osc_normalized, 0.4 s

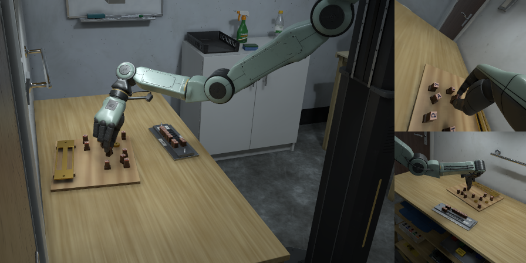R 714 -228 74, 18 5 -98, 50 86 14, 1, tips 20 42 149, 21 72 150, 8 53 83, -13 49 73. Base. Camera 795 1110 774, -26 -86 -43, -96 26 4

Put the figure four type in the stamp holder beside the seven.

[-0.344, -0.128, 0.106, 0.038, 0.024, -0.294, 1.00, 0.000, 0.000, 0.000, 0.000, 0.000, 0.000, 0.001, 0.001, -0.027, 0.000, 0.008, -0.021, 0.000, 0.000, 0.000]
